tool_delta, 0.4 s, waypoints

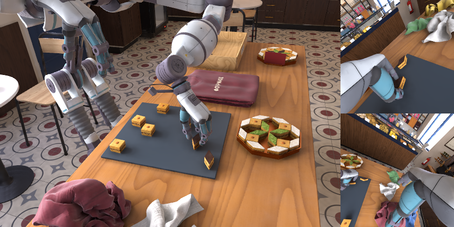R -209 247 630, 0 100 0, 79 0 -61, 119, tips 21 -14 152, 30 130 154, 6 130 155. L 62 613 787, 1 100 -1, -77 1 64, 18, tips 21 -30 153, 23 -85 155, 9 -54 93. Base. Camera 652, -2 54 84, 100 5 0

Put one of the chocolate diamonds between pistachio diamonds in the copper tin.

R500500499 L500500503499501501490t500494500i501509500m500501500 B500500500
